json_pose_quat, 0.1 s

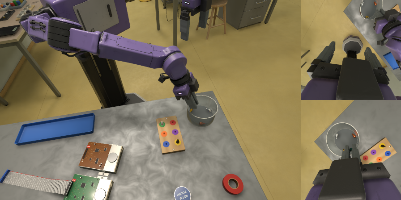R 681 9 106, 38 16 -91, 39 -92 0, 11. L 562 137 317, 0 0 -100, 0 -100 0, 94. Camera 899 -362 643, -51 39 -76, 69 72 -10
{"right": {"position": [0.681, 0.009, 0.106], "rotation": [0.043, -0.958, -0.195, -0.208], "gripper": 0.011}, "left": {"position": [0.562, 0.137, 0.317], "rotation": [0.000, -1.000, 0.000, -0.001], "gripper": 0.094}}

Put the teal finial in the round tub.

{"right": {"position": [0.697, 0.044, 0.104], "rotation": [0.044, -0.957, -0.194, -0.213], "gripper": 0.000}}
